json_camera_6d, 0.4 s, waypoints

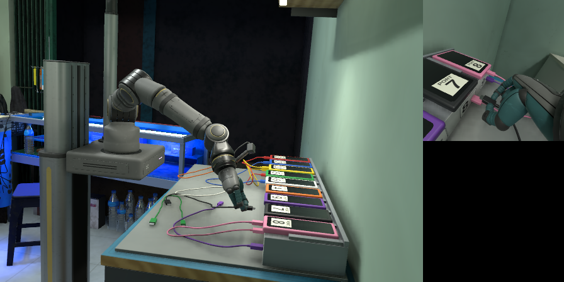R 85 172 961, 44 90 5, -20 15 -97, 3, tips 15 27 91, 16 48 92, 6 37 53. Base. Camera 1250, 6 -98 -17
{"arm": {"position": [0.085, 0.172, 0.961], "rotation": [0.874, -0.417, -0.248, -0.203, 0.150, -0.968], "gripper": 0.003, "thumb": [0.015, 0.027, 0.091], "index": [0.016, 0.048, 0.092], "middle": [0.006, 0.037, 0.053]}, "base": [0.000, 0.000, 0.000]}

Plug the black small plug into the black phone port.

{"arm": {"position": [0.100, 0.175, 0.960], "rotation": [0.873, -0.456, -0.174, -0.120, 0.145, -0.982], "gripper": 0.000, "thumb": [0.015, 0.030, 0.090], "index": [0.016, 0.044, 0.090], "middle": [0.006, 0.037, 0.055]}, "base": [0.000, 0.000, 0.000]}
